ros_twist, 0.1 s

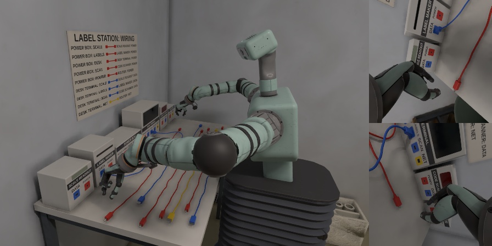R 560 -427 103, 9 -43 -90, 98 19 0, 11, tips 13 23 104, 13 56 106, 6 37 62. L 519 427 92, 10 41 -91, -97 24 0, 11, tips 13 -23 104, 13 -56 106, 5 -37 62. Base. Camera 106 972 574, 28 -90 -34, -95 -31 4

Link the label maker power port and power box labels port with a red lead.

right_twist: {linear: {x: -0.001, y: -0.022, z: -0.124}, angular: {x: 0.03, y: 0.01, z: -0.38}}
right_gripper: {position: 0.011}
right_thumb: {thumb_x: 0.000, thumb_y: 0.000, thumb_z: 0.000}
right_index: {index_x: 0.000, index_y: 0.000, index_z: 0.000}
right_middle: {middle_x: 0.000, middle_y: 0.000, middle_z: 0.000}
left_twist: {linear: {x: 0.002, y: 0.003, z: -0.091}, angular: {x: 0.04, y: -0.01, z: 0.43}}
left_gripper: {position: 0.011}
left_thumb: {thumb_x: 0.000, thumb_y: 0.000, thumb_z: 0.000}
left_index: {index_x: 0.000, index_y: 0.000, index_z: 0.000}
left_middle: {middle_x: 0.000, middle_y: 0.000, middle_z: 0.000}
cmd_vel: {linear: {x: 0.000, y: 0.000}, angular: {z: 0.00}}
